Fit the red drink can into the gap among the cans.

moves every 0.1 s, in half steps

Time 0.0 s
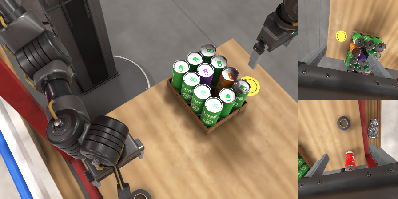C564 R477691297500600500417500444110e434653354 L576676369500600500417500444110e579593427

hold
hold
Re491506500
hold
Re486510502
R503500508496500498500 L492500498500502500467
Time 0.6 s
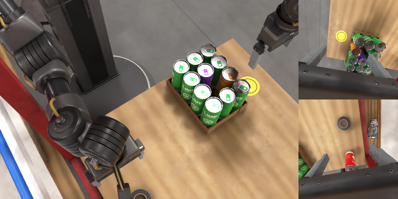C564 R477691297500600500417500444110e433654354 L576676369500600500417500444110e579593427

R512500521486500492500 L475504493500506500500e496490489
R524498544480500486500 L452508485500508500500e489484475
R528498574477500483500 L429510478500510500500e483478466
R520498595475500482500e453556584 L412512475500510500500e477472454
R503502603477500483500 L406514474500512500500e470476451
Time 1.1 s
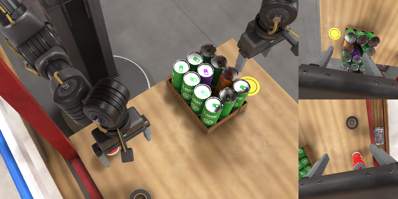C564 R482690308510598485417500444110e426665369 L564678365500600500414500449077e575589420

R486506603480500486500 L405512472500512500500e465490451
R465510600489500491500 L408514471500510500500e462508448
R449512597495500496500e432536577 L408516471500510500500e459514450
R438512592e432526577 L409516473500510500500e456516451
R432510585e428514575 L410512472499510502500e453514450
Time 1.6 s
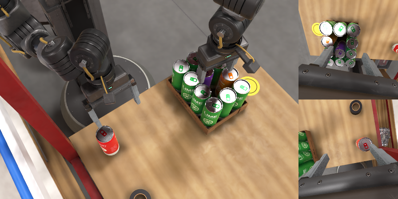C564 R473692337519594473417500444110e408675389 L538682357500600500409500459077e565590406

R425514587e426516576 L407516473500512500500e446518449
R424512584e420510569 L410514472500510500500e444516450
R425514582e415504565 L408516471500510500500e440516453
R427514583e409498559 L408516471500510500500e436516453
R427514583e406492551 L409514473500512500500e432514456
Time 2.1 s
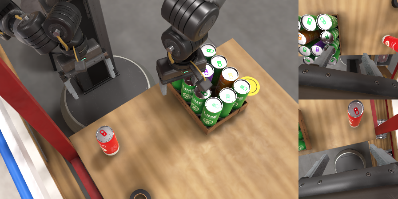C564 R455695359519594473417500444110e386677407 L513686350500600500405500468077e549594393

R433512579e410488542 L415512474500512500500e434512461
R448508560e429488529 L432510480499510502500e447510471
R466506540e454490519 L454508485499508502500
R485504517e479496508 L481506493
Re494498504
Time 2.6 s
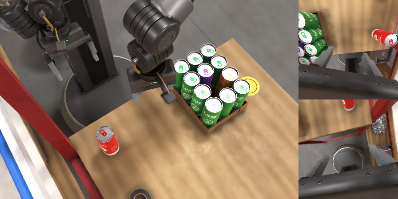C564 R443697373518594473417500444110e370674414 L498688346500600500403500476077e536597386

hold
hold
B500500497
B500500485
B500500467
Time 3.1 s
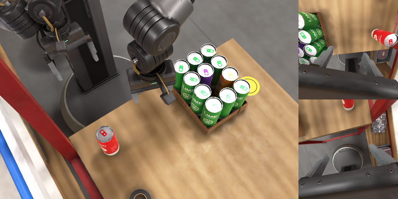C564 R442697373518595473416500446110e370674415 L497689345499600500403499477077e536597384

R498500499 L496498498 B500500452
L494498498501502498500 B500500442
B500500441
L498500499 B500500446
B500500458
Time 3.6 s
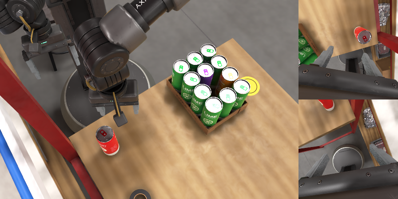C564 R426697372512595470407500463110e364674428 L474688334500600501400500498077e520596365

B500500476
L506500501
R504500501 L506500501
hold
hold
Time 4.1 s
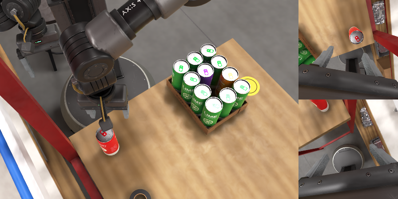C564 R423697373510595469405500468110e363674431 L470689332500600500400500502077e517596361

hold
L491512492
L486528485
L476550475
L471566469
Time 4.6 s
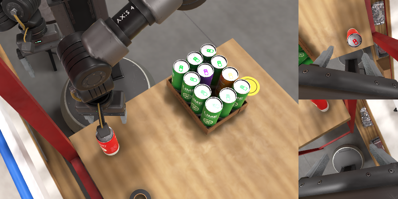C564 R423697373510595469405500467110e363674431 L467694329500600501400500502077e511600361

L476570475
L484564487
L495554495
L500540500
L502520500
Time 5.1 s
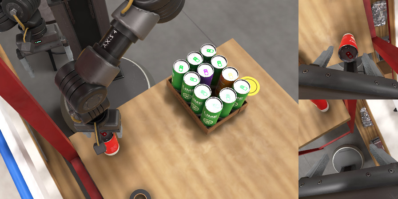C564 R423697373511595469405500467110e363674431 L463709326500600501400500502077e501611363

hold
hold
hold
L500504498498500500494
L500508498
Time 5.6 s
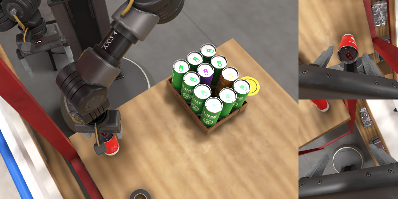C564 R423697373511595469405500467110e363674431 L463711325500600500400500502077e501611363

hold
L500502500500500500494
L500500500
L500500500500500500494
hold
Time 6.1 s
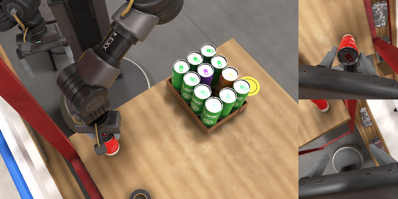C564 R423697373511595469405500467110e363674431 L463711325500600500400500502059e500612363

L500500500500500500494
hold
L500500500500500500494
hold
L500496500
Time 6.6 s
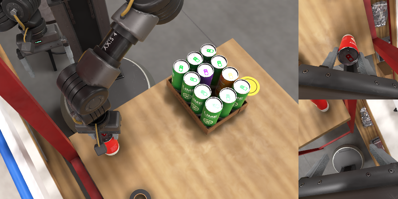C564 R423697373511595469405500467110e363674431 L463711325500600500400500502052e500612363

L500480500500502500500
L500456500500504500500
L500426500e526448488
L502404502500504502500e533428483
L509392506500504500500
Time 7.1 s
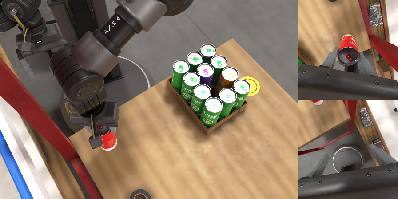C564 R423697373511595469405500467110e363674431 L464695325500600499400500505052e505602361

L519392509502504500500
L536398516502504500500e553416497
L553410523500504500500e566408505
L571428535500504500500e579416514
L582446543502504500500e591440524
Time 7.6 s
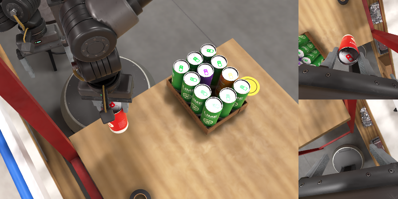C564 R423697373511595469405500467110e363674431 L476672331500600499400500509052e521581361

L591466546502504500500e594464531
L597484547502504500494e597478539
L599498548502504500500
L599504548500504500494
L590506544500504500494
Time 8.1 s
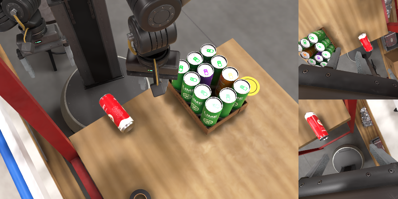C564 R423697373511595470405500467110e364674431 L502670343500600499401500512036e547576372

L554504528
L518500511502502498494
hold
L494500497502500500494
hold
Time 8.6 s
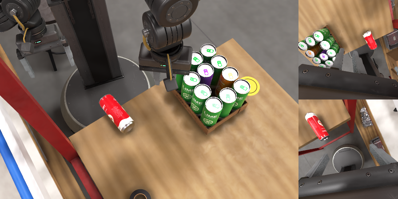C564 R423697373511595470405500467110e364674431 L506670346500600500401500513024e553576375

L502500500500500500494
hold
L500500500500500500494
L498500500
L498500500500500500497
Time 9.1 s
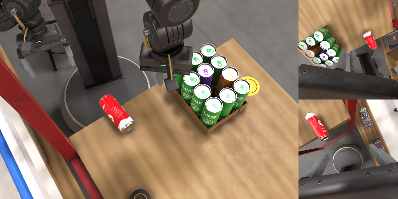C564 R423697373511595469405500467110e364674431 L506670346500600500401500514007e553576375

hold
L502500500500500500497
hold
L500500500500500500540
L498500500500510498540
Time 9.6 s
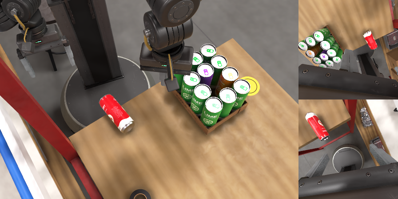C564 R423697373511595469405500467110e364674431 L506670346500600500401500514007e553576375

L496504501501526496540
L491510503501536494540
L489514504501540494540
L485520505503540494538
L479526506503540494500
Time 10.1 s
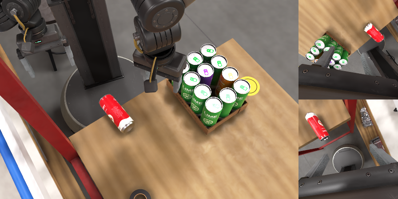C564 R423697373511595469405500467110e364674431 L503674347505600501411504546078e548577372

L476530508501538492500
L474532508501538492500
L472534507501540494500e459514479
L470534507501540494500
L472532507501538494500
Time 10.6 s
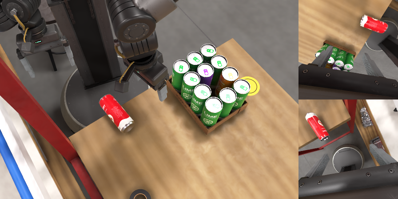C564 R423697373511595469405500467110e363674431 L496682348511599499433508574081e538581367

L472532509501538494500
L472534507501540494500
L472534507503540494500
L473532505501538494500
L472534507501540494500
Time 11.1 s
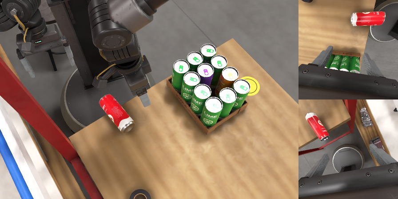C564 R423697373511595469405500467110e363674431 L489691350516599496464509593081e527587363

L472534507501540494500e455518488
L472532507501538494500
L472532507501538494500
L470534507501540494500
L472534507501540494500
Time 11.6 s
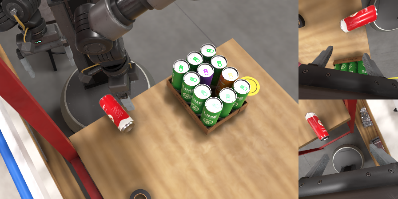C564 R423697373511595469405500467110e363674431 L482700352519598491501509600081e516593360

L472534507501538494500e470534499
L472532507501538494500e471538501
L472532507501538494500e471540503
L471532505501540494500e474550508
L470534507503540494500e472544507
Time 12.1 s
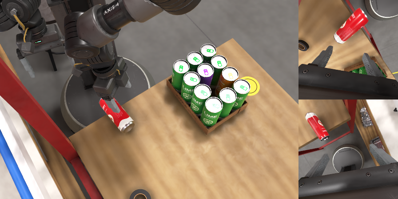C564 R423697373511595469405500467110e364674431 L474709354520597486536506593081e508603361

L470534507501540494500e472540507
L473534505501538494500e476544510
L472534507501538494500e483550513
L475536506501538494500e485548516
L479540506501540494500e487546516
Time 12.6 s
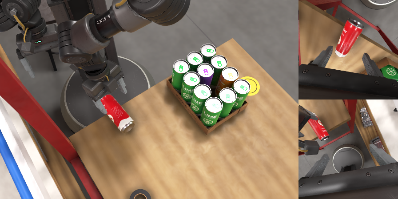C564 R423697373511595469405500467110e364674431 L467719356519596480567502575081e503615364

L483542505501538494500e489546518
L487554504501528496500e497558526
L489566504e504572535
L495566505e506572538
L497554504e506558534
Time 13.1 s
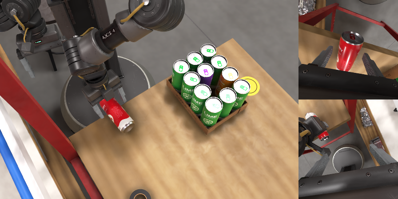C564 R423697373511595469405500467110e364674431 L464734357519596478578499563081e502630371

L500532502e506536523
L500514502
hold
L500500500
L502500500500500500493
hold
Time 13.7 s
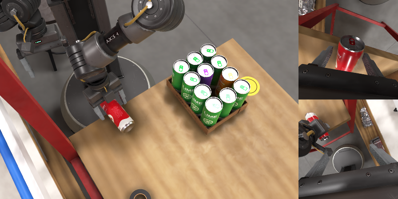C564 R423697373511595469405500467110e364674431 L464737357518596478578500563081e503635374

L500502500
L500504500500500500493
hold
L500500500500500500493
hold
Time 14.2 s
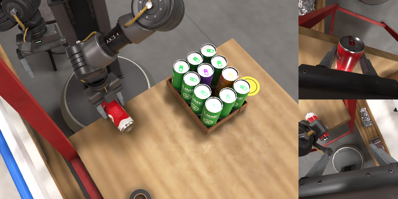C564 R423697373511595469405500467110e364674431 L464737357518596478578500563060e503635374

L500498500500500500493
hold
L500492500500500500493
L502482500
L503472494503498507500
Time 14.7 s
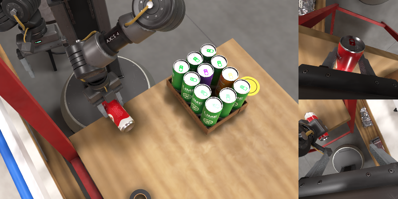C564 R423697373511595469405500467110e364674431 L464736357518596478578500563053e503634374

L502470490511492520500
L503470484517488529500
L503472482519486532500
L501472482517486531500
L501474484517488531500
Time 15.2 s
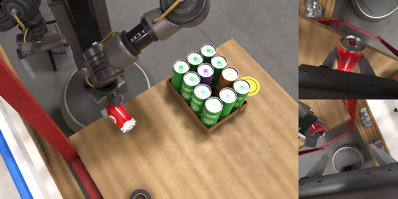C564 R424697373511595469405500467110e364674431 L465728353497600492570508571052e519629373

L501476484517488533500
L501476484518486534500
L501478484519486532500
L503478484517486531500
L500480486517486531500
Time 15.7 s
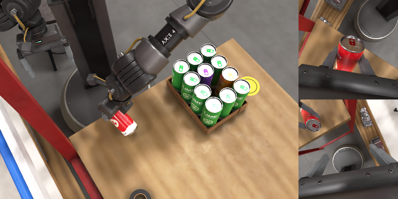C564 R423697373511595469405500467110e364674431 L465723349468595506558514580052e531628376

L500480488517486531500
L498480487517488531500
L500480488517488531500
L500482488519488532500
L500484488519486532500
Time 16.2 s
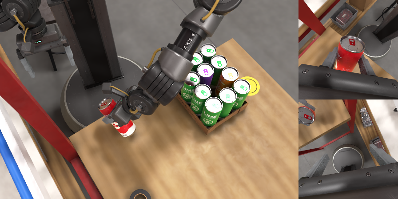C564 R423697373511595469405500467110e364674431 L465718346442580516544515589052e535630380

L498486489517486531500
L499488492517486531500
L499490492517488531500
L500490490517488531500
L497496491519486530500
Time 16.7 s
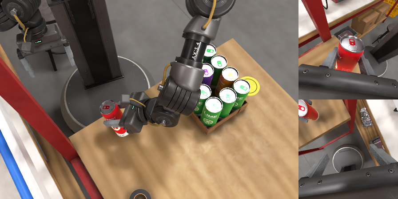C564 R423697373511595469405500467110e364674431 L465715343419556518529510595052e530634380

L497502493519486530500
L495506493517486531500e430528496
L497508493517486531500
L499510496512490524500
L498514500506496511500
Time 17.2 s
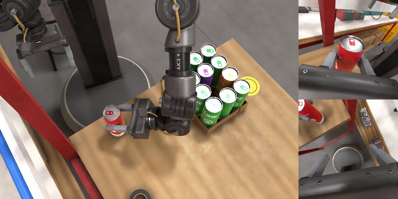C564 R423697373511595469405500467110e364674431 L464717341406531515516501599052e513642381

L498512502
L500506502
hold
hold
L500506502500500498525
hold
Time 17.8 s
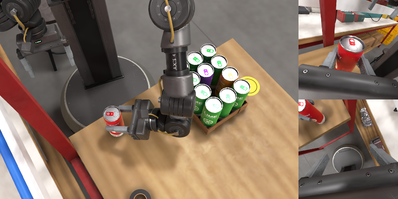C564 R423697373511595469405500467110e364674431 L464717341405529515516500599052e511644382

hold
hold
hold
hold
hold
Le510500502
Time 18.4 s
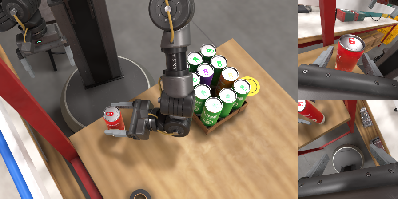C564 R423697373511595469405500467110e364674431 L464718342406530515516500599077e511644382

Le520498503
Le530494503
L502504498498500487500
L502504498495500471500
L502500498494502462500
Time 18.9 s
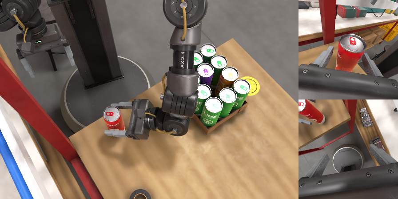C564 R423697373511595469405500467110e364674431 L464719341409539514515500599077e521640381

L504498501495502461500
L504496501493502460500
L504494501493502460500
L504492501492500462500
L504490501494500462500e524464488
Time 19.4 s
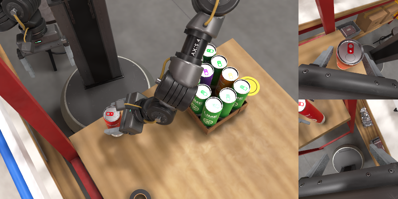C564 R423697373511595469405500467110e364674431 L465718342428569512516500599077e535632381

L504486499494500462500
L502484498495500461500
L502484500495500461500
L502484500495502461500
L504486499494502462500
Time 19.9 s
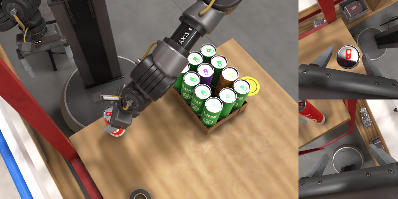C564 R423697373511595469405500467110e364674431 L466714341456590507517500599077e535622375

L506490499494502462500
L506492499495500461500
L504492499493500460500
L506494499493500460500
L508496499494502462500e430472471
